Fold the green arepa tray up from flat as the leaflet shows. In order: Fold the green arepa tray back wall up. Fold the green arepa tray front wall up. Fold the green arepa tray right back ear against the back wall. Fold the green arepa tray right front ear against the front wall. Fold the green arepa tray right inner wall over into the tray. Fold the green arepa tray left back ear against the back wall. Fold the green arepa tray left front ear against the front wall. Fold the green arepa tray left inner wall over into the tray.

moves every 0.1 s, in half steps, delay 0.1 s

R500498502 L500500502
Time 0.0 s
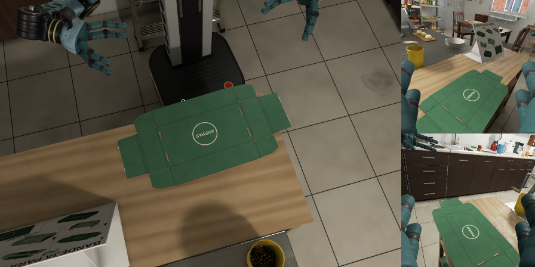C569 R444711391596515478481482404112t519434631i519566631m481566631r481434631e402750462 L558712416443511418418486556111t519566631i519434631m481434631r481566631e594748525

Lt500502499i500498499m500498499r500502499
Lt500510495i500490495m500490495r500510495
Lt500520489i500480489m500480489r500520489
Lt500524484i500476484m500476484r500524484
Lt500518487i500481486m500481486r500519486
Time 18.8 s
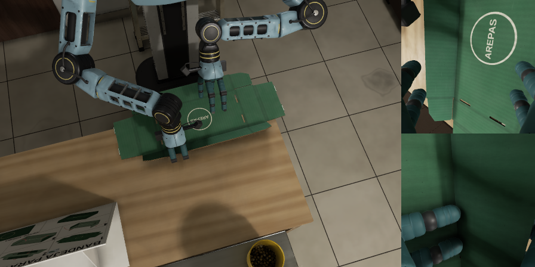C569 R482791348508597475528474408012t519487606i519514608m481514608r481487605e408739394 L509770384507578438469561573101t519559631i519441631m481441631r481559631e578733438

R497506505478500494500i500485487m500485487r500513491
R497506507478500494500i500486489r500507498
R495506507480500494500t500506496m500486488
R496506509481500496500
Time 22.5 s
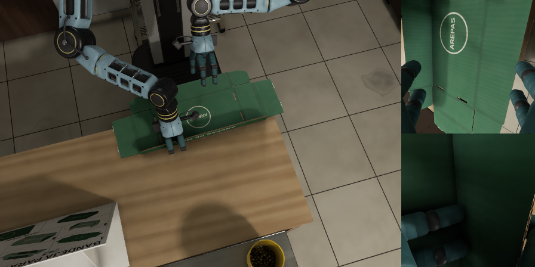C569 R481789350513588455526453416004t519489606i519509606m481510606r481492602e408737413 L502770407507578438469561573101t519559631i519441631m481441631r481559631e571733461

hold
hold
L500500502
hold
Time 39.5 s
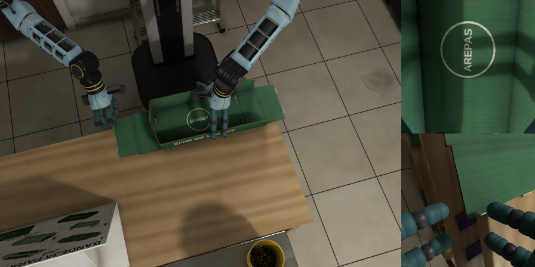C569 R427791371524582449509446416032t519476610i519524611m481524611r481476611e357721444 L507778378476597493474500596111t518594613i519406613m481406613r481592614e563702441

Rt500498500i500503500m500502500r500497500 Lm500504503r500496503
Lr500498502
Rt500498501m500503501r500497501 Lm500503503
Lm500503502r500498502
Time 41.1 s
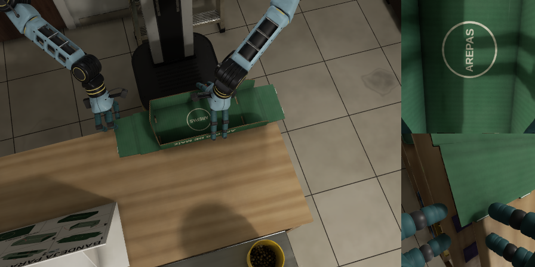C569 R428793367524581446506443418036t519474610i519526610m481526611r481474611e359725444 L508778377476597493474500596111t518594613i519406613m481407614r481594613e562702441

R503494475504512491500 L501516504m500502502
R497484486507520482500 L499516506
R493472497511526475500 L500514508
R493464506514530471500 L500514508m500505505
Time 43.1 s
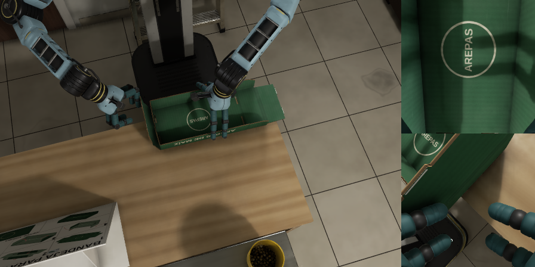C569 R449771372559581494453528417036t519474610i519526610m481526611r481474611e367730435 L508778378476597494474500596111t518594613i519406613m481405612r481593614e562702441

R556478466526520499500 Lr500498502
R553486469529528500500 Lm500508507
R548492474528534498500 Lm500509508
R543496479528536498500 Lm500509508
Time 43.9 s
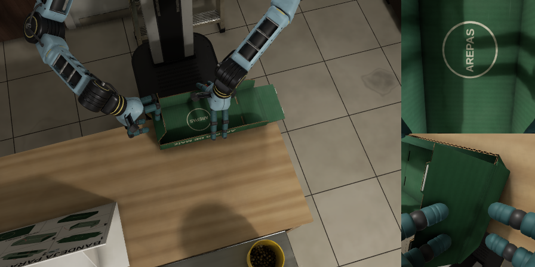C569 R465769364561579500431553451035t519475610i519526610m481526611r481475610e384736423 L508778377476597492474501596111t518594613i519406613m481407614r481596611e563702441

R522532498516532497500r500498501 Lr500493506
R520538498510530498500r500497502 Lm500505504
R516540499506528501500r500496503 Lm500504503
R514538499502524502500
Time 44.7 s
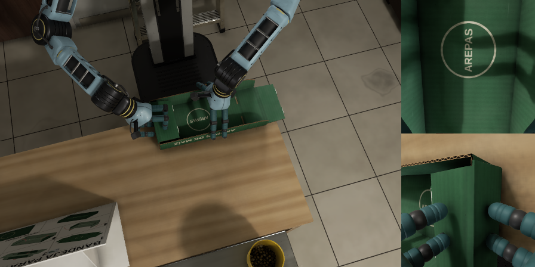C569 R469779362559580489420556477036t519474611i519526610m481526610r481473611e387741426 L507778378476597493474501596111t518594613i519406613m481405612r481594613e563702441

R513512475475502536500r500499500 Lr500496503
R512512477472502540500
R509510482472504540500 Lm500506505r500497503
R506510491472506540500r500500499
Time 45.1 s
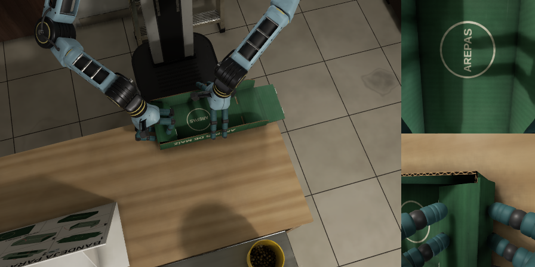C569 R471781359542588477411536472036t519474611i519526610m481526611r481473612e391740422 L507778378476597493474500596111t518594613i519406613m481404612r481593614e562702441

R505510493472506540500
R504510497474508542500 Lm500505505r500496504
R502508498476510544500 Lm500505504
R502508498481512545500 Lr500494505
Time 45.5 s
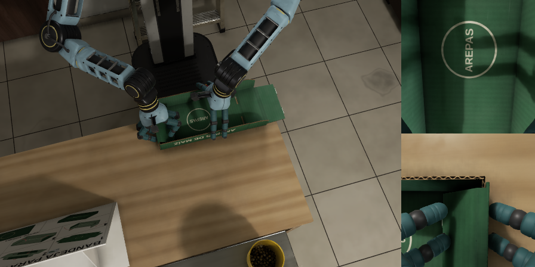C569 R471782357520590462404510472036t519474611i519526610m481527611r481474610e395739420 L507779378476597492474501596111t518594613i519406613m481405612r481597611e563702441

R499508496483516544500e551486471
R499510496486518542500e552476467 Lr500493507
R497508495487520537500i500499500m500499500r500501500e549472468
R495506495491514526500t500505498i500492497m500492497r500507497e536476476 Lm500504504r500494505
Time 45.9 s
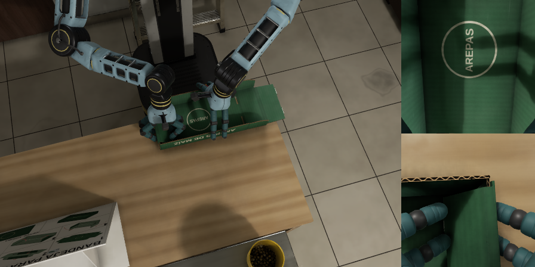C569 R470784356494588453403484482037t519474611i519527611m481527611r481474610e403738415 L508778377476597492474501596111t518594613i519406613m481407614r481596611e563702441

R493504495493508516500t500509495i500486493m500486493r500513493
R493502497t500512493i500481489m500481489r500519489e506486489 Lm500504504r500491507
R496500499499502504500t500507496i500486491m500485491r500514492e500484488
R498498500t500494504i500504502m500503502r500495504e498484488
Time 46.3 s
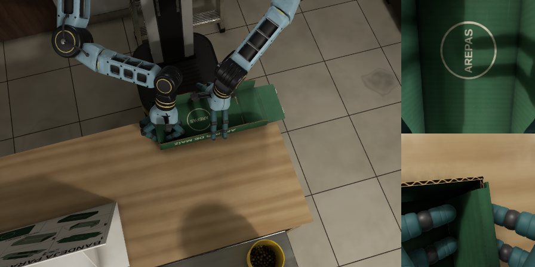C569 R468784355484585450404475488019t519483607i519519608m481519608r481482607e407734412 L507779378476597493474500596111t518594613i519406613m481403610r481593614e563702441

R498498502t500498502i500501501m500501501r500498502e498484490 Lm500508507
R496498501t500502500i500496499m500496499r500502500e494484493 Lm500509508r500498502
R492500500500498500500t500508496i500489494m500489494r500509495e491486494 Lr500499501
R492498500t500510493i500484489m500484489r500515490 Lm500508506r500500501
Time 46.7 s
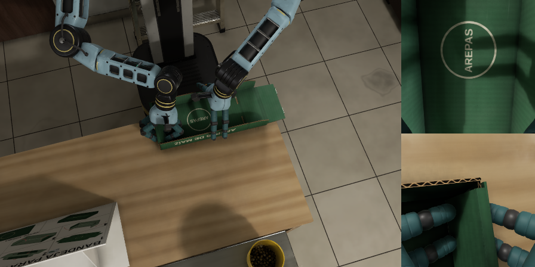C569 R468784355483585450404474488019t519483608i519518609m481518609r481481608e406732411 L508779378476597493474500596111t518594613i519406613m481405613r481591615e563702441

R492496502502498498500t500507495i500486490 Lm500507506r500499501
R496496501501498496500t500507495i500486489m500486489r500516489
R498494502501496496500i500489492m500489492r500510494 Lm500505504
R500494502501496494500i500492494m500492494r500506498 Lm500505504
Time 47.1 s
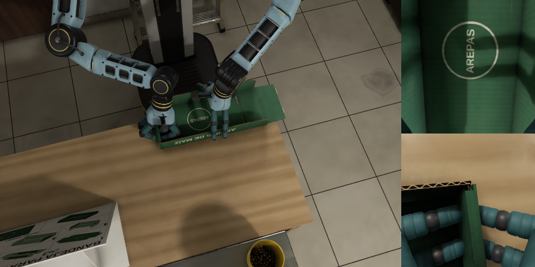C569 R467784355486586451404477487005t519489606i519510605m481510605r481490603e404730410 L508779377476597492474501596111t518594613i519406613m481407614r481595612e563702441

R500494500500496492500t500505495
R500494500500494488500 Lm500504504
R500494498500494488500
Lm500504504r500496504
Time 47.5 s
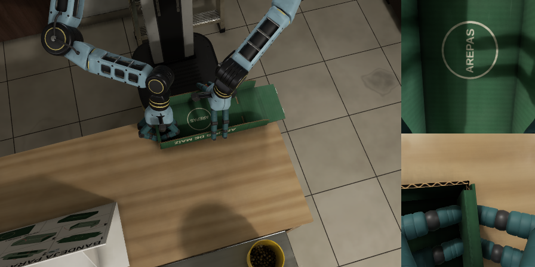C569 R467784355492587451403482483005t519489606i519510605m481510605r481489604e401730411 L508779378476597493474501596111t518594613i519406613m481406613r481595612e563702441

hold
Rt500506494i500493495m500493495 Lm500507506
Rr500506498 Lm500508507r500494505
hold
Lm500507506r500493506
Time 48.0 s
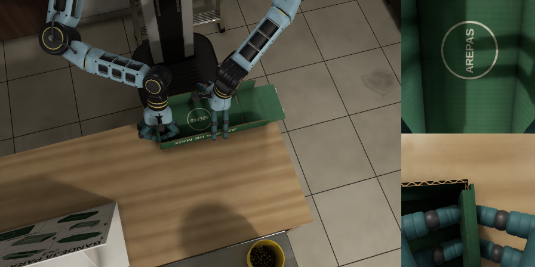C569 R467784355495587451403484482005t519489606i519509605m481510605r481489604e399730411 L508779377476597493474501596111t518594613i519406613m481405612r481596611e563702441

hold
Rm500494495r500505497
R500498500494496493500t500505495i500495496m500496497r500503499 Lr500496503
R502498502487492484500t500504495i500497497m500497498r500502500
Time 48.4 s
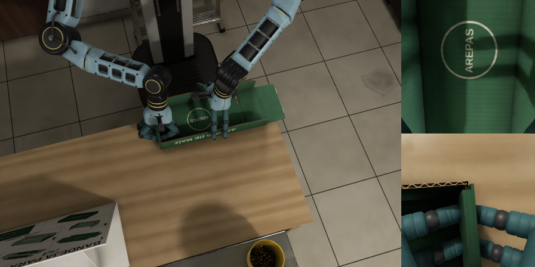C569 R467784355495587451403484482005t519489606i519509605m481510605r481489604e399730411 L508779378476597493474500596111t518594613i519406613m481406613r481593614e563702441

R502500502481490479500i500498498m500498499r500501501 Lr500497503
R505500503481488477500t500503496m500498499r500500501 Lr500498502
R505500503481490479500 Lr500498502
R505500503484492483500t500507495i500493496m500494498r500505500
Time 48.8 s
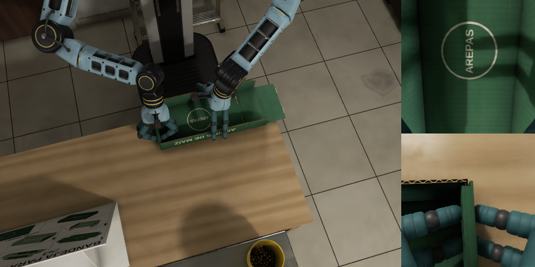C569 R467784355508582443403493478006t519489606i519511606m481510605r481488605e393731414 L508779377476597493474501596111t518594613i519406613m481406613r481594613e563702441

R505502503487494488500m500494499 Lm500505504r500497503
R503504504m500495499r500504500
R503508504493498497500 Lm500504504
R502512502
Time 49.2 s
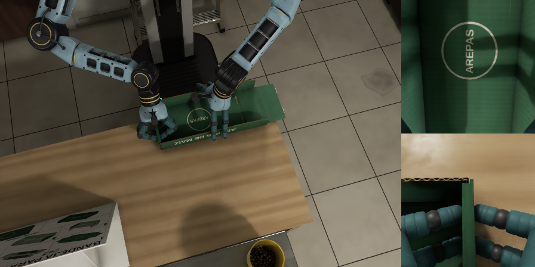C569 R468783355515577438403498475004t519490605i519510607m481510605r481490606e389731416 L508779377476597492473501596111t518594613i519406613m481407614r481596612e563702441

R502518502496502499500t500505496m500495499 Lm500504503
R503524504496504501500 Lr500495505
R501530504496506503500 Lm500506505r500494505
R501534504497506507500t500503499m500494497r500506496e515504495
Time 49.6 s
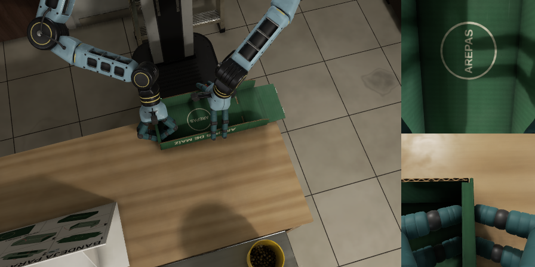C569 R468784354514576436403498475004t519490605i519510606m481510605r481490606e389732416 L508779378476597493474501596111t518594613i519406613m481407614r481596611e563702441

Re515502493 Lr500494505
R501532504499504504500 Lm500502503
Lm500502502
Lm500503503r500497502
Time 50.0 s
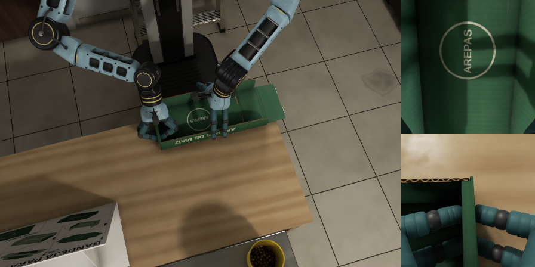C569 R468785354512576436403496477004t519490605i519510606m481510605r481490605e391731415 L507779378476597493474501596111t518594613i519406613m481405612r481593614e562703441

Lr500498502
Lm500506505r500499501
R501526504t500502499i500496497m500496498r500503498
R501518504t500501500i500499500m500499500r500501500 Lm500506505r500499501
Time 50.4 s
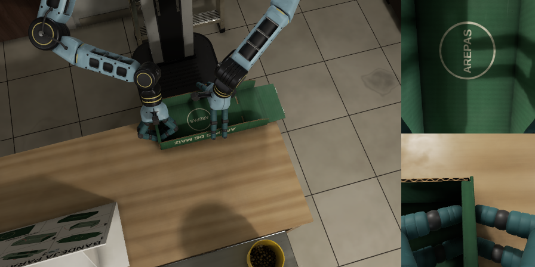C569 R468785354512576436403496477004t519490605i519510606m481510605r481490605e391731415 L507779378476597493474500596111t518594613i519406613m481405612r481593614e562703441

R501508504t500498500i500501500m500501500r500498500
R500502502t500498500i500502500m500502500r500498500 Lr500499501
R500496502i500501500m500501500r500499500
Rt500498500i500502500m500502500r500498500 Lm500503502
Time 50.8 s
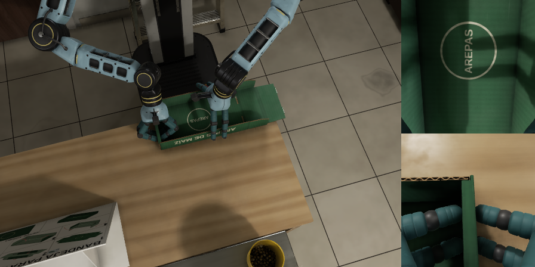C569 R468785355511577437403496477008t519488606i519512606m481513606r481488605e391731415 L508779378476597493474500596111t518594613i519406613m481407614r481595612e563703441

R500494502t500496501i500505501m500505501r500495501
R500490502t500495502i500507502m500506502r500494502 Lm500502501
R500480502498500500500t500494502i500507502m500506502r500494502 Lm500500501
R501460504500498498500i500504502m500504502r500495502 L501506504m500499500
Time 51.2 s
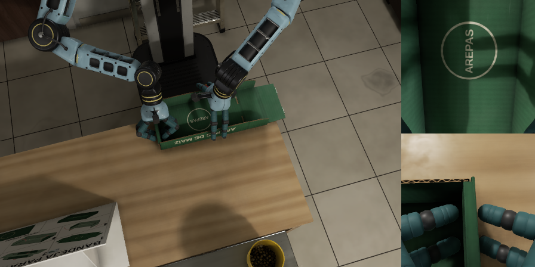C569 R468783355511576436403495478018t519483607i519518607m481517607r481484607e391731415 L508779377476597493474501596111t518594613i519406613m481409615r481595612e563702441

R501440504503496495500t500496501i500504501m500504502r500495502 L503500504m500499500
R499428504505494495500t500497501 L505490503r500497503
R497426505505494495500t500496501i500504501m500504501r500495501 L509478504m500503502
R499436506505494497500 L511468506
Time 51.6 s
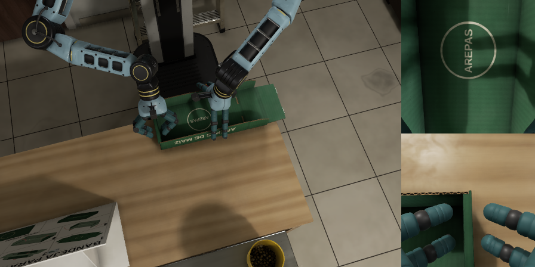C569 R468774355514576437403498475027t519478609i519522609m481522609r481478609e388728414 L508778378475597493474500596111t518594613i519406613m481405613r481594613e563702442

R504454507505496497500t500496501i500504501m500504501r500496501 L514464507m500501500r500499500
R520474510506498499500 L518470509m500499499r500502499
R540490514506500501500t500497502i500503502m500503502r500497502 L528476507500500502500m500497498r500502498
R563498520507500503500t500498502r500498502 L542482506499500504500r500502498
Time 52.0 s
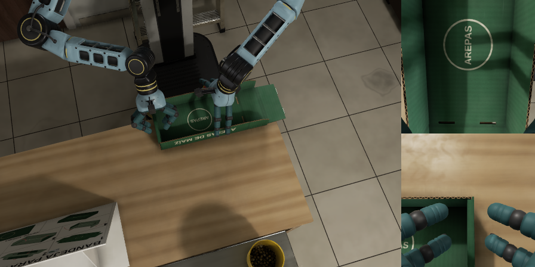C569 R469766356517578440404500473035t519474610i519526610m481525610r481475610e387724413 L510773379475597493474500596111t518594613i519406613m481408615r481593614e566699443

R576500523507500503500t500496504i500504504m500504504r500496504 L557486507500500508500e536494525
R579502525i500503503 L571486508498500511500
R570508524504500501500t500494505i500506505m500507505r500493505 L583486506497500513500
R562524522i500505504 L591488506497500513500
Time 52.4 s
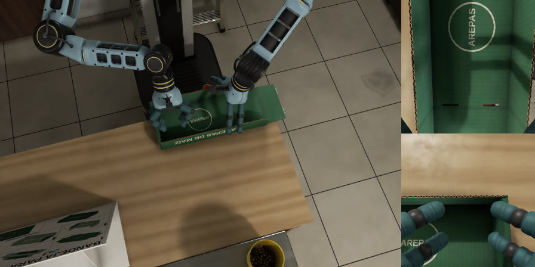C569 R482767360516581443404500473043t519470614i519529614m481529614r481471613e397726410 L520770379470595492474500596111t518594613i519406613m481405613r481595613e572698447

R553542522502500500500t500493505i500508506m500508506r500492506 L595490505497500515500
R547560521502500500500 L593492504497500515500
R541568520t500494507i500506507m500506507r500494507 L588492502497500513500
R528566517 L578494504496500511500
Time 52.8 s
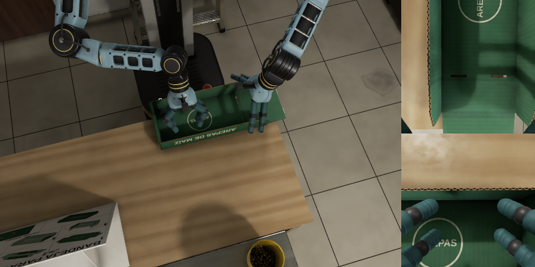C569 R491774363515582444404500474059t519462620i519537620m481537620r481463620e407729409 L536768379462592490474500596111t518594613i519406613m481405613r481595613e580700455

R517556515t500496507i500505508m500505508r500495508 L566494505498498509500
R507542513t500497505i500503506 L550496504
R500530510 L533498503
R497518507t500500502r500500502 L523500501500500500500
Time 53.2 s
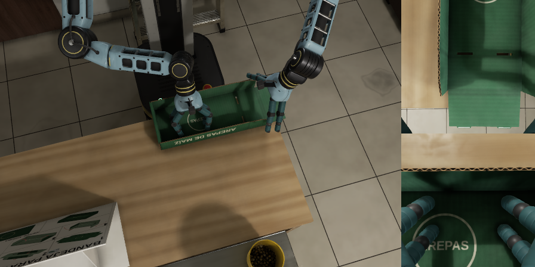C569 R495783365515582444404500474070t519457628i519543628m481543627r481458627e411733411 L547768380458590489473500596111t518594613i519406613m481405613r481595613e584702460

R495520507 L514500499
R495522507502500502500m500499501
Rm500499502r500499502
Rr500498502
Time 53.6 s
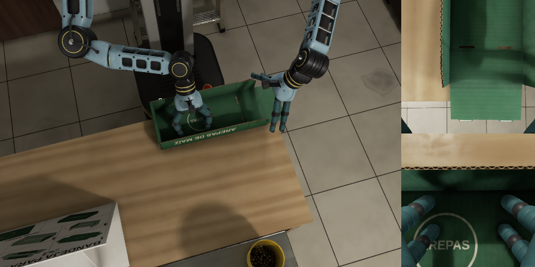C569 R495783365516581444404500473069t519457629i519543629m481544628r481458628e411733411 L550768380457590489473500596111t518594613i519406613m481405613r481595613e584702460

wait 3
Rr500497501
Rm500498501
L498500498
hold
Rr500496501
hold
hold
Lm500501500r500499500
Rr500496501 Lt500495505i500505505m500505505r500494505
Rm500498502 Lt500485511i500515511m500515511r500485511
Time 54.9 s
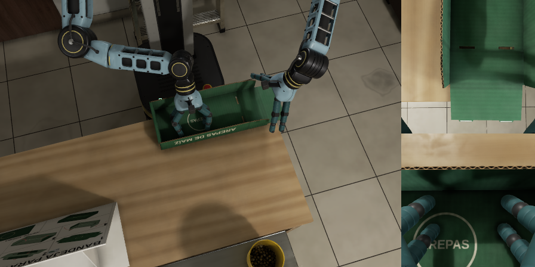C569 R494783365516581444404500473069t519457629i519543629m481543629r481458629e411733411 L549768380458590489473500596111t518594613i519406613m481406613r481595613e584702460

Lt500477515i500523515m500523515r500477515
Lt500478513i500523514m500523514r500477514
Rr500495501 Lm500516508
Lt500493503i500509504
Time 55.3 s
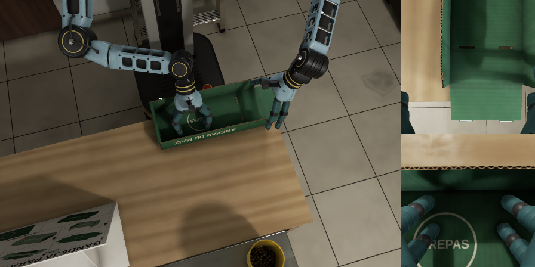C569 R494783366515581444404500474069t519457629i519543629m481543630r481458629e411733411 L550768380458590488473500596111t518573628i519425627m481425627r481574627e584702460

Rm500499501
Rm500499500
L500504498t500499501i500502501m500503501r500497501
Rr500495500 L501518496t500495502i500508503m500508503r500492503
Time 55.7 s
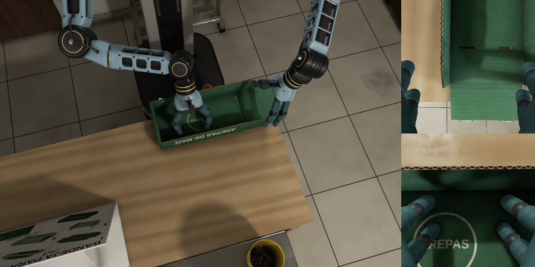C569 R494783366515581444404500474069t519457629i519543629m481543629r481458629e411733411 L549768380458590489473500596111t518566631i519434631m481434631r481566631e584702460

L502530491500500498500t500495500i500505500m500505500r500495500
L502538491
L502538491501500496500t500498499i500501499m500502499
L503536493t500497499i500503499m500503499r500498499
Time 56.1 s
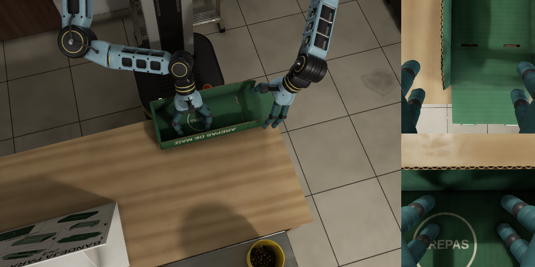C569 R494783365516581444404500474069t519457629i519543629m481543629r481458629e411733411 L550772379458590489473500596104t518561631i519440632m481440631r481561632e583704459

L501534494t500496500i500504500m500504500r500497500
L501532496500500498500t500496500i500504500m500504500r500496500
L499528496500500498500t500495500i500504500m500505500r500496500
Rr500495501 L500524498t500495500i500504500
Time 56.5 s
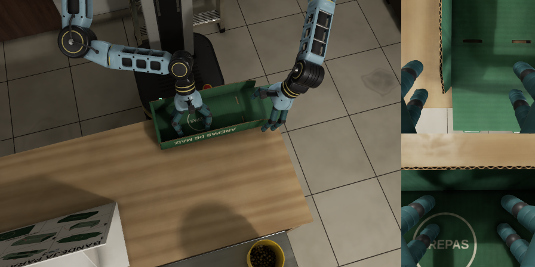C569 R494783365515581444404500474069t519457629i519543629m481543629r481457629e411733411 L550778378459591489474500596096t518556631i519444631m481444631r481557632e581707457

L500520498500500498500t500495500i500510500m500510500r500490500
L500514498t500495500i500504500m500505500r500490500
Rr500494500 L500510500t500495500i500504500m500504500r500497500
L497506505t500495500i500504500m500503500r500497500
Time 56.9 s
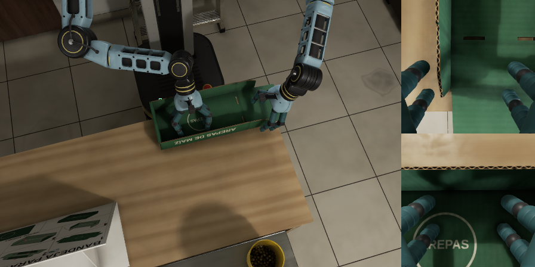C569 R494783365516581444404500473069t519457629i519543629m481543629r481457629e411733411 L550781377460591489474500596083t518550631i519450631m481451631r481548632e580708456

L494504511t500498500m500504500r500498500
Rm500500501 L485502528t500499500i500500499m500501500r500501500e518488517
L477500537t500497500i500503500m500503500r500498500
L470500541t500499500i500501500m500501500r500501500
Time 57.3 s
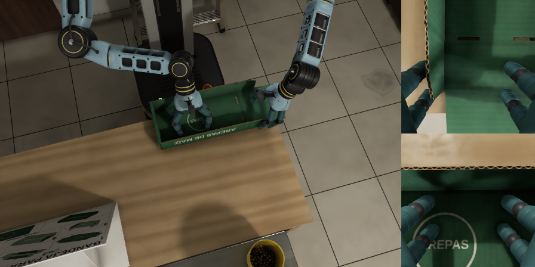C569 R494783365515581444404500474069t519457629i519543629m481542629r481457629e411733411 L549782380461591489474500596077t518546631i519453631m481454631r481548632e581708457

Rr500494501 L462500536t500497500i500505500m500504500r500497500
L452500526t500501500i500502500m500499500r500498499
L441500512m500499500
L425500495
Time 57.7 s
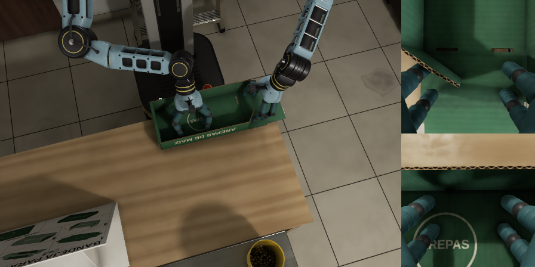C569 R494783365515581444404500474069t519457629i519543629m481543629r481458629e411734411 L543782386461591488473501596075t518545631i519454631m481455631r481546631e584706461

L417500482
L418500478i500502500
Rr500493501 L435500481
L467500488
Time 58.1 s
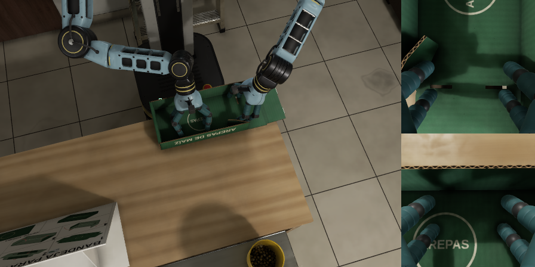C569 R494783365516581444404500474069t519457629i519543629m481543629r481458629e411734411 L530782383461591489473500596073t518546631i519456631m481455631r481545631e580706456

L502500500500500500500i500499500
L543500512
L578500523
L602500532i500498500
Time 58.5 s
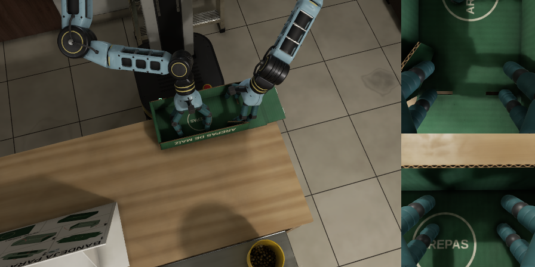C569 R494783365516581444404500473069t519457629i519543629m481542629r481457629e411734411 L531782384461591489474500596073t518546631i519456631m481455631r481545631e580706455

Rm500501500 L612500538e541494553
Rr500493500 L606500540e537492552
L590500543e532490549
L566502546
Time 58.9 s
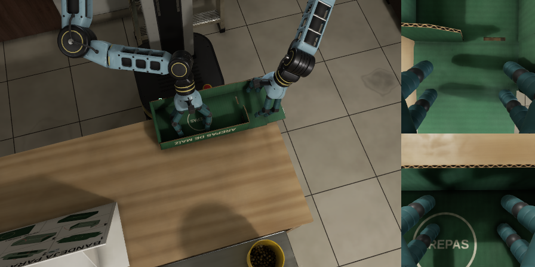C569 R494783365516581444404501473069t519457629i519543629m481543629r481457629e411733411 L549782390460591489473500596075t518546631i519454631m481455631r481545631e587706465

L540500547
Rm500501501 L510500547
L484500540
L460500522
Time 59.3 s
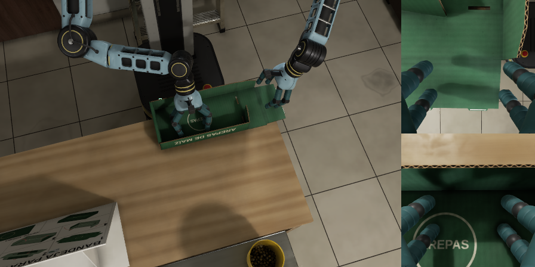C569 R494783365516581444404500473069t519457629i519543629m481543629r481458629e411733411 L555782398461591489473501596075t518546631i519454631m481455631r481545631e592704473

L447500503
L446500486
L455500479
L472500465
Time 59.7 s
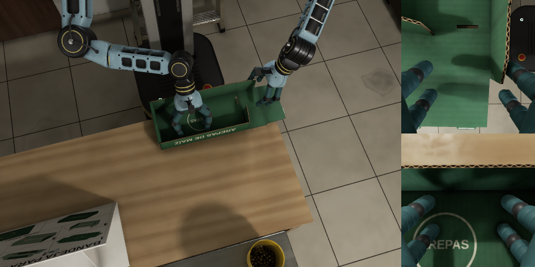C569 R494783365516581444404500473069t519457629i519543629m481543629r481457629e411733411 L547782399461591489473500596075t518546631i519454631m481455631r481545631e591704473

L487500454
Rm500501501r500492500 L490500449
L482500451
L468500455
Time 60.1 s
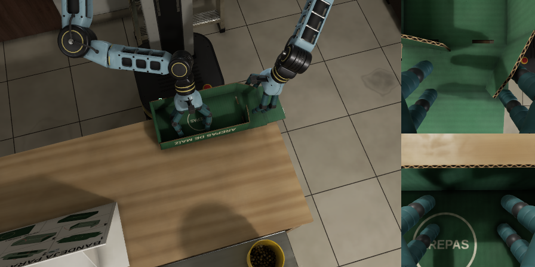C569 R494783365516581444404500473069t519457629i519543629m481543629r481458629e411733411 L545782391460591490474500597077t518547631i519454631m481455631r481545631e588705466

L456500462t501498500
Rm500501502 L434500468
L421500473e467496460
L420500478t501498500
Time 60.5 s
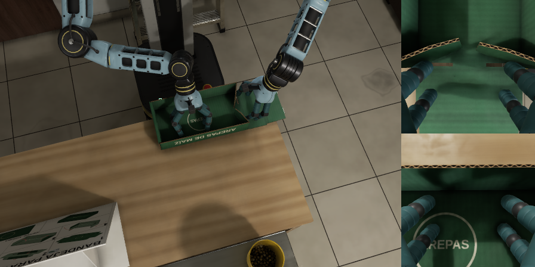C569 R494783366515581444404500474069t519457629i519543629m481543629r481458629e411733411 L537782385460591490474500597075t519546631i519454631m481455631r481545631e583707460

L433500483
Rm500501501
L494498499t500501500
Rr500492501 L529496510497498496500
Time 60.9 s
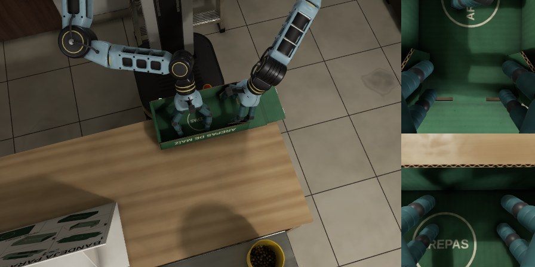C569 R494783366515581444404499474069t519457629i519543629m481542630r481457629e411733411 L527782382461591489474500596073t519544631i519455631m481455631r481545631e578706454

L557494519495496495500
L575492526493494493500t499502500
Rm500502500 L582490530490492490500
Rr500493500 L577484537487488484500
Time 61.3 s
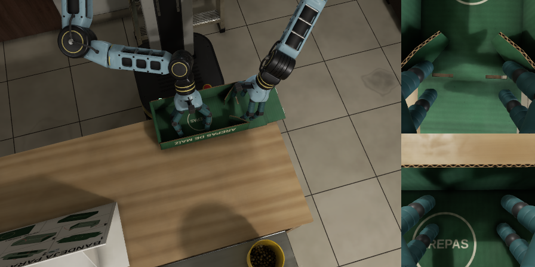C569 R494783366515581444404500473069t519457629i519543629m481542630r481457629e411733411 L536781385464592485471504596074t519545631i519454631m481455631r481545631e583705459

L571482547481486479500
L565484560477486476500
L563490567474486475500t500498500i500501500m500501500r500498500
L561496571473486477500t500495500i500507500m500507500r500492500
